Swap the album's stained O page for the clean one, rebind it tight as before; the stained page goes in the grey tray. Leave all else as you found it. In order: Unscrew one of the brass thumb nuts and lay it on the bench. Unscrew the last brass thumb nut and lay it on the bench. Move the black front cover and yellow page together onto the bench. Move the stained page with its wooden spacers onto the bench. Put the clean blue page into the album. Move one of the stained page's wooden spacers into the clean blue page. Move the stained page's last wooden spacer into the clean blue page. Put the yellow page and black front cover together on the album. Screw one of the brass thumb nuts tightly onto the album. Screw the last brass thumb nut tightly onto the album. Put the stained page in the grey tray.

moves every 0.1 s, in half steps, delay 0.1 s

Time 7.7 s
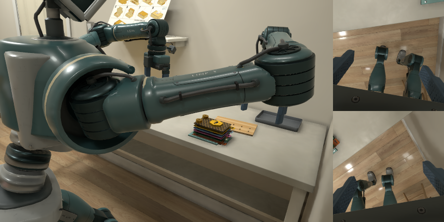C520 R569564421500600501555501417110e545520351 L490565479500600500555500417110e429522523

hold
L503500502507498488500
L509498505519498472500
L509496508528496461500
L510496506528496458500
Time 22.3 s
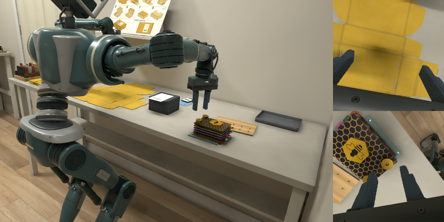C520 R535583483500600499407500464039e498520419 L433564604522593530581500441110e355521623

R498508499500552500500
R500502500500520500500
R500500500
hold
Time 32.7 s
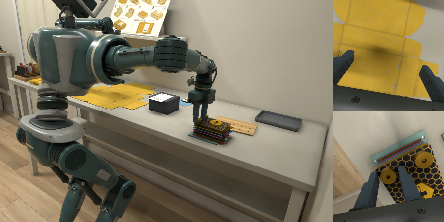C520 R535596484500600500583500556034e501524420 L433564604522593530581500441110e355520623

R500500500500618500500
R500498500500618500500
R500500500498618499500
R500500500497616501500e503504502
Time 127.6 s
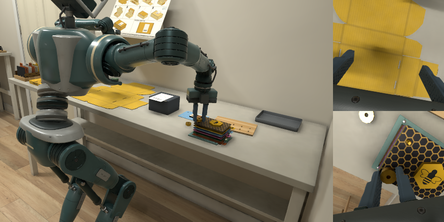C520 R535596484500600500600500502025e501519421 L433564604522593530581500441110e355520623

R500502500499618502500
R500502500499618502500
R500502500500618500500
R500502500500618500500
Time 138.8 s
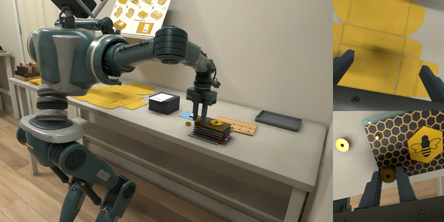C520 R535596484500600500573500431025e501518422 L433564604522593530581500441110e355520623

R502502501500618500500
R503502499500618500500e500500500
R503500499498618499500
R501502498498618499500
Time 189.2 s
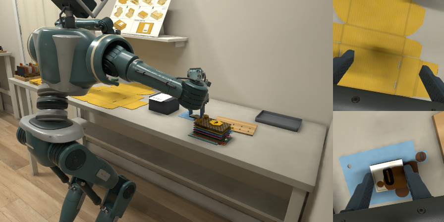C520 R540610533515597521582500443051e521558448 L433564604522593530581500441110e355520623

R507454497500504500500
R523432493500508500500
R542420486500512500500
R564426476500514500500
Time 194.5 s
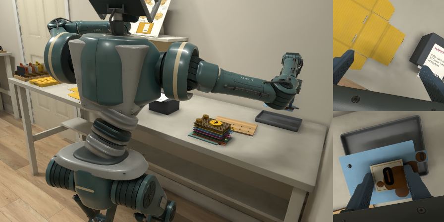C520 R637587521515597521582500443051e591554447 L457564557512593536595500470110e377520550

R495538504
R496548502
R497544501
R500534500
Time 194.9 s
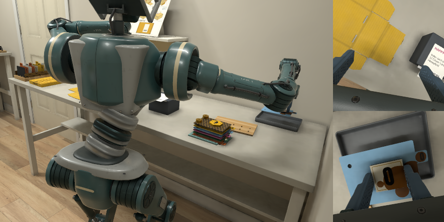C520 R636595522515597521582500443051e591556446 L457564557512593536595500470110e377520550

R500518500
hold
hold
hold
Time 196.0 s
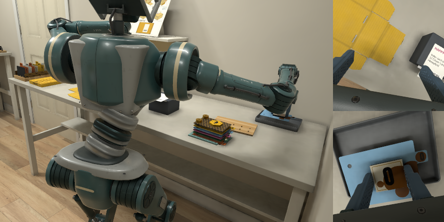C520 R636599522515597521582500443051e591557446 L457564557512593536595500470110e377520550

R523502528
R523514531
R521524527500500500500
R514532516
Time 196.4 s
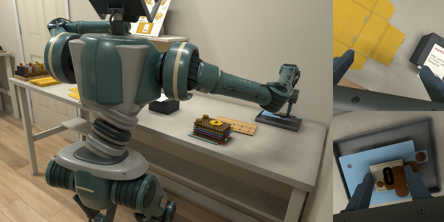C520 R640600526515597521582500443051e590559454 L457564557512593536595500470110e377520550

R504536505
R501530498
R500522500
R498514499
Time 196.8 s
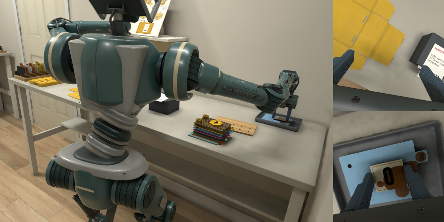C520 R641607528515597521582500443051e589561457 L457564557512593536595500470110e377520550

R500506500500500500515
hold
hold
R500500500
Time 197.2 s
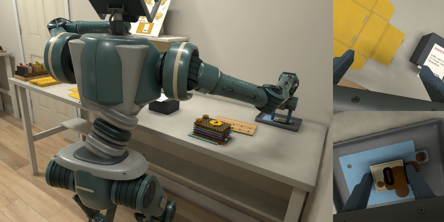C520 R641609528514597521582500443062e588562457 L457564557512593536595500470110e377520550

hold
hold
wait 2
R500482500
R500460500500500500540
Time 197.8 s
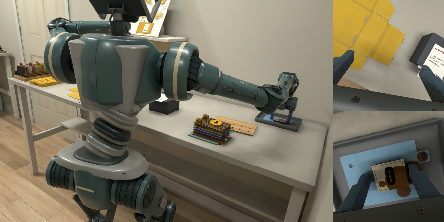C520 R641609528515597521582500443066e588562457 L457564557512593536595500470110e377520550

R498438499500500500540
R495426497500500500539
R486418489
R475414480
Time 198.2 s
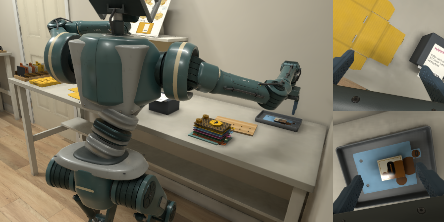C520 R640594528515597521582500443094e590558457 L457564557512593536595500470110e377520550

R459424468
R443440458e508476432
R433462448e505472414
R428482445e501464409
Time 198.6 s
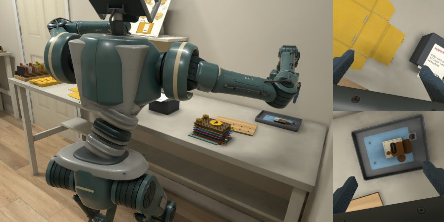C520 R630579520515596521582500443110e592553447 L457564557512593536595500470110e377520550

R441498455
R456508469501500503500
R477510484
hold
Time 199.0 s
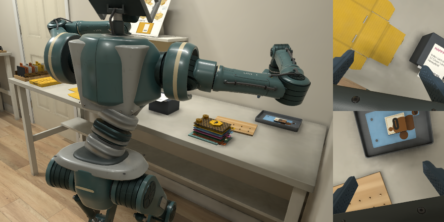C520 R618579511515596521582500443110e591545430 L457564557512593536595500470110e377521550

R500502500
hold
hold
hold
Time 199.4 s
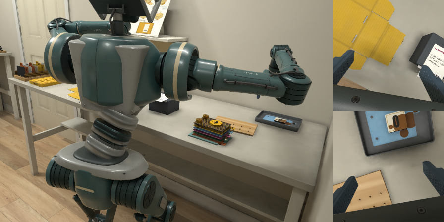C520 R618579511515597521582500443110e591544429 L457564557512593536595500470110e377520550

hold
hold
hold
hold
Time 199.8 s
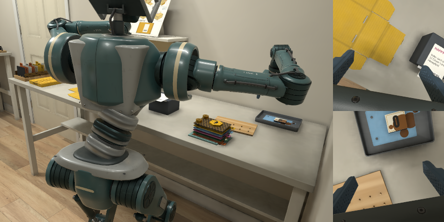C520 R618579511515597521582500443110e591544429 L457564557512593536595500470110e377520550

hold
hold
hold
hold
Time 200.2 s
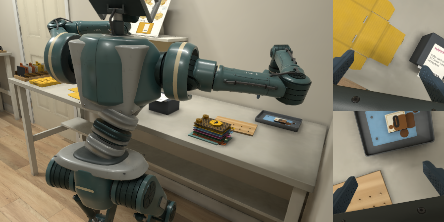C520 R618579511515597521582500443110e591544429 L457564557512593536595500470110e377520550

done
